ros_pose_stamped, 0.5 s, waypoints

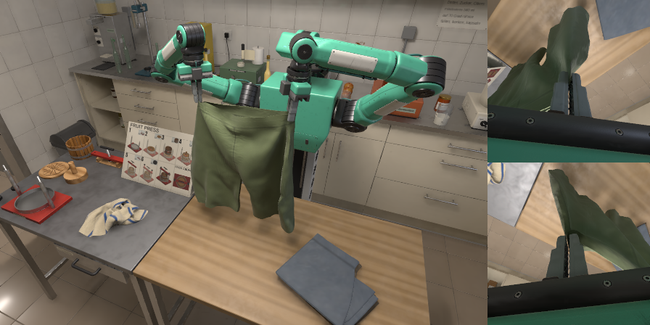R 470 -271 556, 6 5 -100, -70 71 0, 3. L 473 71 556, 5 -7 -100, 78 62 -1, 3. Camera 1311 291 985, -74 -34 -58, -41 91 0
right_pose: {position: {x: 0.4704, y: -0.2710, z: 0.5557}, orientation: {x: -0.379, y: 0.925, z: 0.013, w: 0.038}}
right_gripper: {position: 0.0034}
left_pose: {position: {x: 0.4729, y: 0.0710, z: 0.5558}, orientation: {x: 0.434, y: 0.900, z: -0.021, w: 0.036}}
left_gripper: {position: 0.0032}

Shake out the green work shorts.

right_pose: {position: {x: 0.3774, y: -0.2585, z: 0.5457}, orientation: {x: -0.346, y: 0.938, z: 0.009, w: 0.029}}
right_gripper: {position: 0.0049}
left_pose: {position: {x: 0.3839, y: 0.0744, z: 0.5458}, orientation: {x: 0.433, y: 0.900, z: -0.021, w: 0.037}}
left_gripper: {position: 0.0000}
